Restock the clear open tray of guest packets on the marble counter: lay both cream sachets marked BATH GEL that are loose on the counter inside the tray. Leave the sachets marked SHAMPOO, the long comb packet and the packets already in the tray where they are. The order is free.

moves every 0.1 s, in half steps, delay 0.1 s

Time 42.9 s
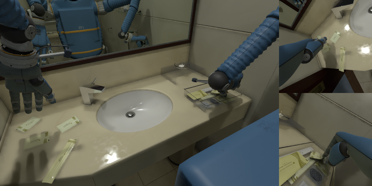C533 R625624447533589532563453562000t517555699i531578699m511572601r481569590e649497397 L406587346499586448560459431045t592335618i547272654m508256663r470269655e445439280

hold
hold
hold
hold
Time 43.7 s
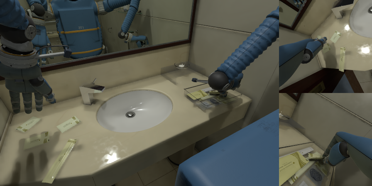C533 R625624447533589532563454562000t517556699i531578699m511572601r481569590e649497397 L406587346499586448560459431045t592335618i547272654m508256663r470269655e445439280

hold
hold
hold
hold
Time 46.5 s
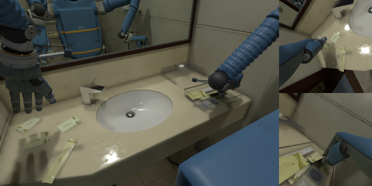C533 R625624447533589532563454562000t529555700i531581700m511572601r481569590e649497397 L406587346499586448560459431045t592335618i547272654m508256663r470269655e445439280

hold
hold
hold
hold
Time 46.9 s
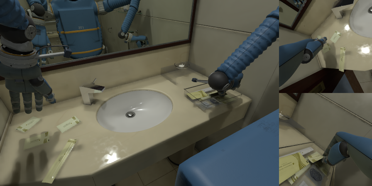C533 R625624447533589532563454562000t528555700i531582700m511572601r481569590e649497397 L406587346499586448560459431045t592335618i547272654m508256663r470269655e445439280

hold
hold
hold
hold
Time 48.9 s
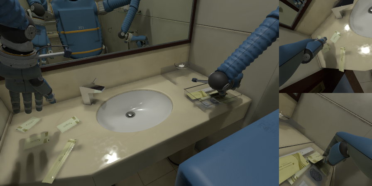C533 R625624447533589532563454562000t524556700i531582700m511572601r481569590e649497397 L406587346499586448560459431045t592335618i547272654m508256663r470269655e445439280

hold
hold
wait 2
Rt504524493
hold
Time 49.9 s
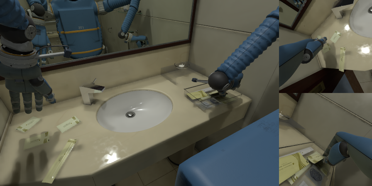C533 R625624447533589532563454562000t523557700i531582700m511572601r481569590e649497397 L406587346499586448560459431045t592335618i547272654m508256663r470269655e445439280

hold
hold
hold
hold
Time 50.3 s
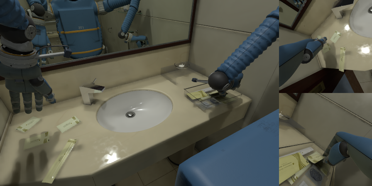C533 R625624447533589532563454562000t523557699i531582700m511572601r481569590e649497397 L406587346499586448560459431045t592335618i547272654m508256663r470269655e445439280

hold
hold
Rt505523493i503483494 L493516491
Rt505513496i501494498m500499505r500498504 L485536481
R499496496t504497498i498512501m500499509r500496510 L472564468
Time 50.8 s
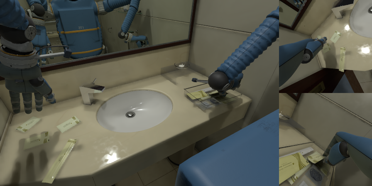C533 R625623447533589532563454562000t522557699i531582700m511572601r481569590e649497397 L406588346499586449560459431045t592335618i547272654m508256663r470269655e445439280

R497496492t504488499i498515500m500497513r500498509 L463586460e469546535
R496496488t503485499i497524500m500500510r500499509 L457598452
R493494485t501489500i498519500m500500504r500499508 L457606452
R492486483t500496500i499509500m500500504 L458608454
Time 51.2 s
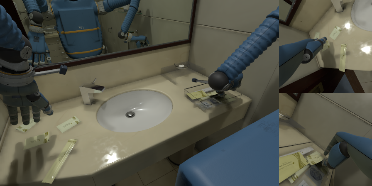C533 R624624446533589532563454562015t526545698i528602700m511570615r481565602e649497397 L401601341500585448559458431045t592335618i547272654m508256663r470269655e441444283

R490476485m500500503 L466608460
R486460486m500500503 L474600467e487564561
R482446486t500501500 L484586477e495560558
R479430489 L492568486e498550550
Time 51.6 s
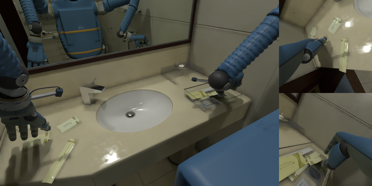C533 R623620444533589533563453562019t526543698i528607700m511570619r481564606e649495397 L395618335500585448559458431045t592335618i547272654m508256663r470269655e438452291

R473416491500498500500e485440484 L495550491
R461402493500494500500e470420478 L498534494
R445396492502488499500 L501524494
R421412491502476499500 L499520493
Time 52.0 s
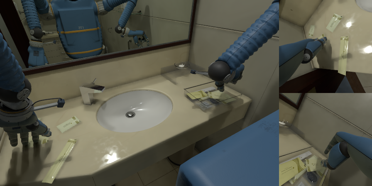C533 R618608443532589534562454563019t527544698i528607700m511570619r481564606e649487394 L394625334498587450560461430046t592335618i547272654m506255661r470269655e440457298

R403436487502464496500 Lm503501501
R392458486502456496500
R388468484503450498500 L499510496m504501502
R388472484503450500500e464476493
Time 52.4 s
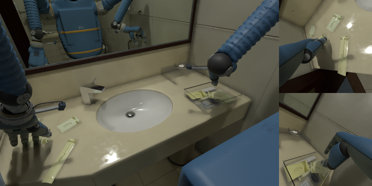C533 R604598442527588540549452573018t527544698i528607700m511570619r481564606e643476391 L394626334497588452560464429045t592335618i547272654m506255662r470269655e445457301

R386472485503448500500e474478493 Lm504501502
R388472484503448500500e478480492
R388474484503448500500e484478492 Lm504501502
R396476485504448502500
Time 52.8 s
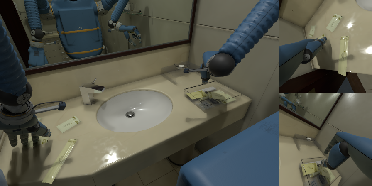C533 R586594441516587547527451583018t527544698i528607700m511570619r481564606e637472390 L394626334496588452561464429046t592335618i547272654m507255662r470269655e446457302

R406482485502448503500 Lm504502501
R419488485502446503500
R429494485502446503500 Lm505503501
R436496484504446505500 Lm505502501
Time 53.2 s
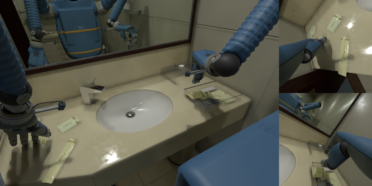C533 R571592439503586550504449586018t527544698i528607700m511570619r481564606e636468388 L394626335496588452561464429045t592335618i547272654m507255664r470269655e446457302

R439496484504448505500m499500501 Lm505502499
R439496484504448505500e549508497 L505508493492502493500m505503502
R439496484504448505500
R439498487502448506500 Li501500501m504504505
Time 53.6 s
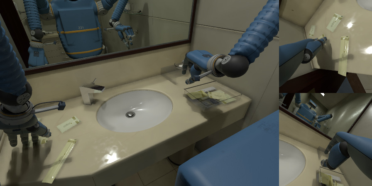C533 R560592438488585551481448583018t527544698i528607700m510570620r481564606e641467387 L394626334497587452561463430046t592335618i546271653m508254659r470269655e445457301

R439498487502448506500
R439498487501448504500 Lm504504506
R439496487502448503500 Lm503504506
R440496489504448505500 Li502501501
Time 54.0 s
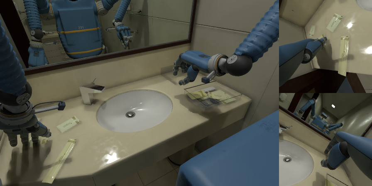C533 R550592436474584547460446574018t527544698i528607700m510570620r481564606e648468386 L394626334497588452561463430046t592335618i547271654m508254660r470269655e445457301

R440496489504448505500i500499500 Li501500500m503505506
R439498490504448505500 Li499500500
R441498490504448505500e550550509 Li499500500
R447496491502454503500e549554510
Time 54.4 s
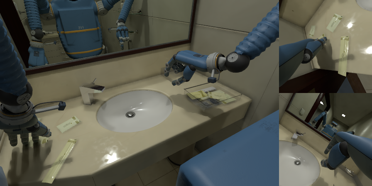C533 R539592434461583540442444559018t527544698i528606700m510570620r481564606e654470385 L394626335496588452561464429046t592335618i547271654m508255661r470269655e446457302

R458496492501462504500e544554511 Lm503505506
R469496494501472504500i501500500e534548511
R478496495501480504500m499500500e521542511 L503510495
R488498497
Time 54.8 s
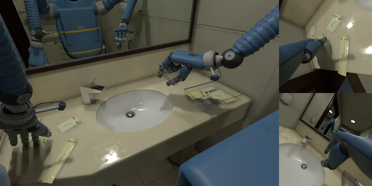C533 R532592433453583531431444546018t527544698i529606700m510570620r481564606e660476386 L394626335496588452561464429046t592335618i547271655m508255662r470269655e446457302

hold
hold
hold
R499496498
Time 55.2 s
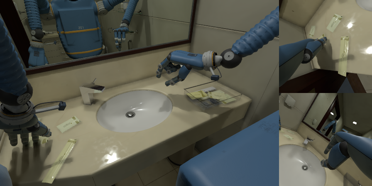C533 R530592433451582530430443543018t527544698i530606700m509570620r481564606e662479386 L394626335496588452561464429046t592335618i547271655m508255662r470269655e446457302

hold
Lm503505505
hold
R499496496m499500500
hold
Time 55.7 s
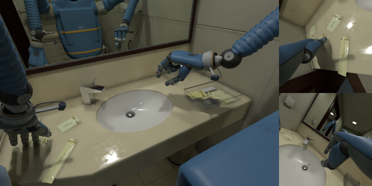C533 R530592433451582530431442543018t527544698i530606700m509570620r481564606e663479387 L394626335496588452561464429045t592335618i547271655m508255662r470269655e446457302

R499498496 Lm503505506
Rm499500500
Ri501500500
Rm499500500
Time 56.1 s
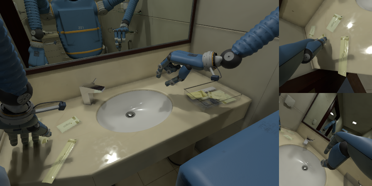C533 R530592433451582530431442543018t527544698i530606700m508570620r481564606e663479387 L394626335496588452561464429046t592335618i547271655m507255662r470269655e446457302

Ri501500500m499500500
Ri501500500m499500500 Lm504505506
Ri502500500m499500500 L506508495
Ri500500499m499500500 L512506499491496492500
Ri499500500m499500500 L517506505491492492500
Ri499501500m499500500 L520506509492488493500m504506506
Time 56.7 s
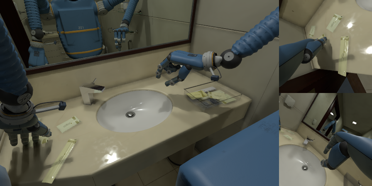C533 R530592433451582530431442543018t527544698i533605700m507570620r481564606e663480387 L394626335496587452561464430046t592335618i547271655m507255662r470269655e446457302

Ri500501500m499500500 L525508519492480493500
Rm498500500 L531508529492472493500
L535508538492466493500
Ri501501500 L536508546492462493500
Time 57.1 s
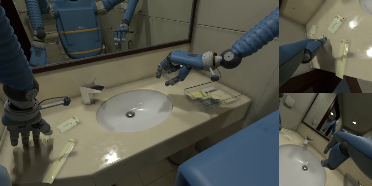C533 R530592433451582530431442543018t527544698i533605700m506570620r481564606e663479387 L397626338501587451568463436045t592335618i547271655m507255662r470269655e446458303

Rm498500500 L536508548494460492500
L532506551494460492500
Ri500501500 L531506555494460489500
Ri501501500m498499500 L527506557494460489500
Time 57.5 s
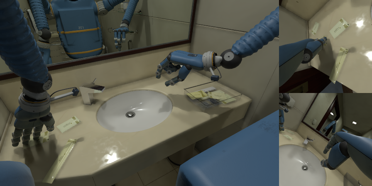C533 R530592433451582530431442543018t527544698i535605700m504571620r481564606e663479387 L402626346511587452580464452045t592335618i546271655m508256663r470269655e448462307

L524506560497460490500
Rm498500500 L523508561497460490500m505504505
L521506565497460490500i501500499
L518506568497460490500
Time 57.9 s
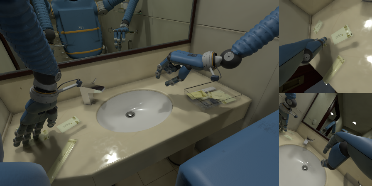C533 R530592433451582530431442543017t527544698i537605700m503570620r481564606e662479387 L406626355521587455589464472045t592335618i546271655m507256663r470269655e449468311

L516506572497462490500m506504504
R498496497500498500500 L514506578499466488500m506504504
L515506577501476489500i502499500
L517504570501488489500m507503504
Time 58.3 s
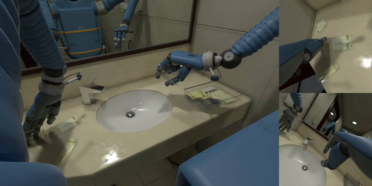C533 R530592433451582530431442543018t527544698i537605700m503570620r481564606e663479387 L408626366530586460593464494045t592335618i545271654m506256663r470269655e449477316

L520504561m508503503
L522504554i503501502m509503503
L524504550i503502502m509502502
L526504549504510489500
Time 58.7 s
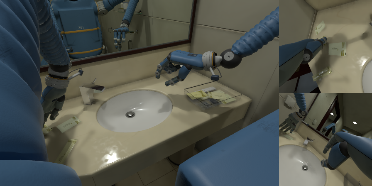C533 R530592433451582530430442543018t527544698i537605700m503570620r481564606e663480387 L410626376534586462593465503046t592335618i546269652m506256664r470269655e450485321

L524504547504512489500m509502502
L525504544503512488500i503502502
L526504543503512488500i503502502m508502502
R499496496 L525504541503512488500i503502502
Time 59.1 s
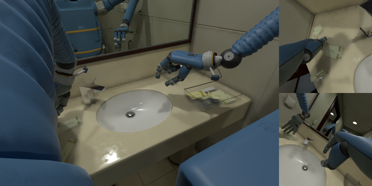C533 R530592433451582530430442543018t527544698i537605700m503570620r481564606e663480387 L412626383533586462594465501045t592335618i547271654m508256663r470269655e453489323

L527504537503514488500
R500496497 L526504536503516488500m506502502
L526504533503518488500
L527504527503520488500m505502502
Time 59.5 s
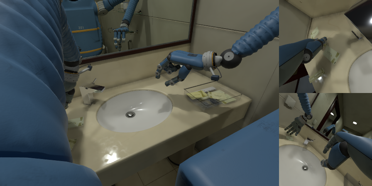C533 R530592433451582530430442543018t527544698i537605700m503570620r481564606e663479387 L415626389531586461594465497045t592335618i547271654m510256663r470269655e455493325

L526504523503522488500m504502502
L525502519502524486500
L520502512500528487500m503502502
L514502502500534487500m503502503
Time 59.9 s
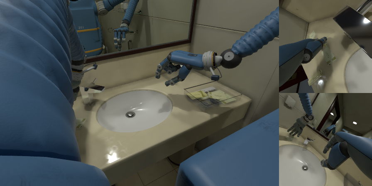C533 R530592433451582530430442543018t527544698i537605700m503570620r481564606e663480387 L418626394528587459593464488046t592335618i547271654m510255662r470269655e457494327

L505504491500538487500m502502503
L499504480500542487500
L493504475499544488500i501501501m502503503
L489502473499544488500
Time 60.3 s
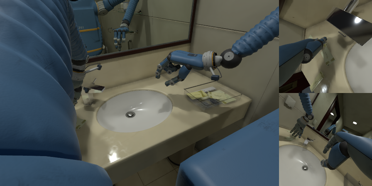C533 R530592433451582530430442543018t527544698i537605700m503570620r481564606e663479387 L418625394521587454589464472046t592335618i548271654m509255662r470269655e458490326

L486502476499544488500m503502502
L485502478499540488500i501501501
L489504483499534488500m504501501
L492504486497526490500
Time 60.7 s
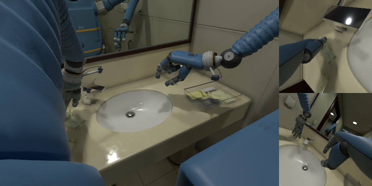C533 R530592433451582530430442543018t527544698i537605700m503570620r481564606e663480387 L415625390511587451581463453045t592335618i548272655m507256664r470269655e456484323

L497504490497518490500m505500500
L499504493i500499500
hold
hold
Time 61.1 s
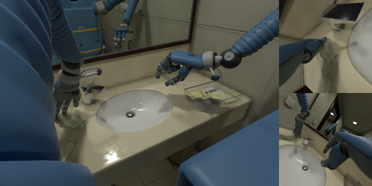C533 R530592433451582530430442543018t527544698i537605700m503570620r481564606e663480387 L413625389507587451575463445045t592335618i547272655m507256663r470269655e455481321

hold
Li501500499
L503502498494502492500m505501501
L503502500491502492500
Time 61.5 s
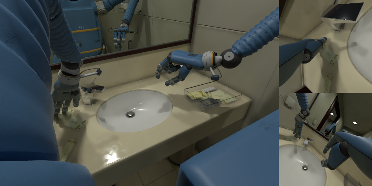C533 R530592433451582530430442543018t527544698i537605700m503570620r481564606e663480387 L413625389507587451575463444045t592335618i547271655m507255663r470269655e455481321

L500500503491504492500i499500500m506501501
L493502508491508492500
L486504508494516492500m506500500
L479506512495524491500
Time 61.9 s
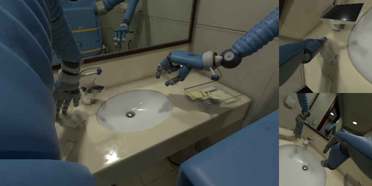C533 R530592433451582530430442543018t527544698i537605700m503570620r481564606e663480387 L412625390506586449574462444045t592335618i547271654m508256663r470269655e454483322

L475506510495532491500
L476506509495536491500
L479506506497536492500i501500500m503502503
L484504502497534492500m503503504
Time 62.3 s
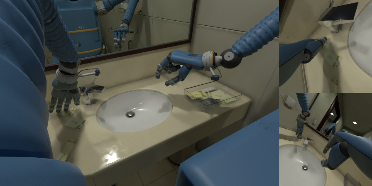C533 R530592433451582530430442543018t527544698i537605700m503570620r481564606e663480387 L408625393498586449564462433046t592335618i546271654m509253660r470269655e452484321

L487504500495528491500
L493504498494520492500m502504505
hold
Lm504503503
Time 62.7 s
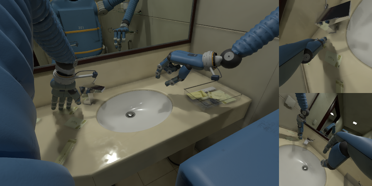C533 R530592433451582530430442543018t527544698i537605700m503570620r481564606e663480387 L405625393492587451554462425045t592335618i547271654m507255663r470269655e449483319

hold
hold
hold
Lm505501501
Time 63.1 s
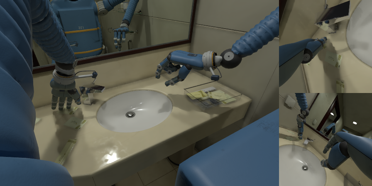C533 R530592433451582530430442543018t527544698i537605700m503570620r481564606e663480387 L405625394491587451554462425045t592335618i547271654m507256663r470269655e449483319

L503502495m506501501
L505490496
L505476493492506493500
L507460477493512495500
L508448455495522497500
L510452429499532498500m499500500
